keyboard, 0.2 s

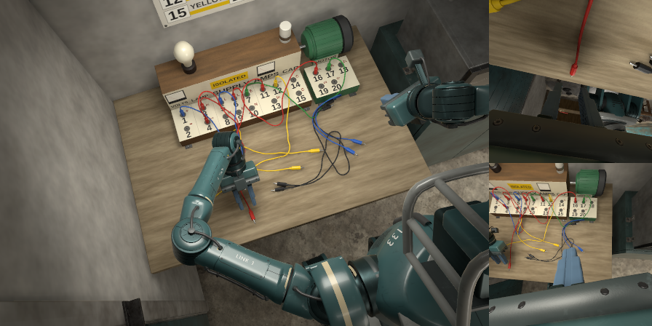R 257 791 417, -24 84 48, 84 -7 54, 0. L -77 1124 271, 22 76 -61, 95 -1 32, 28. Base. Camera 2051, -7 94 33, 100 8 0

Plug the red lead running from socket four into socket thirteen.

L> d1 f14 s2
